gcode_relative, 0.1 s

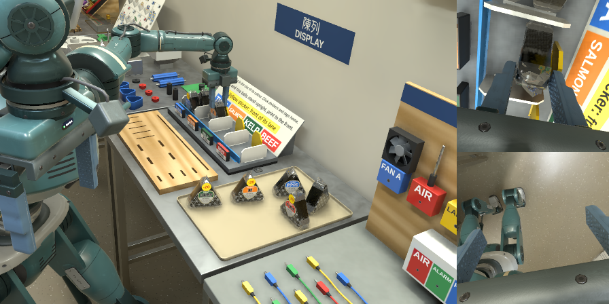R 324 -331 412, 0 0 -100, 0 -100 0, 110. L 219 694 96, 0 0 -100, 70 71 0, 38. Base. Camera 591 -670 725, -20 84 -50, 96 27 7

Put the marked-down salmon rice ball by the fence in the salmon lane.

T2 G91 G1 X0.0 Y-0.1 Z3.8
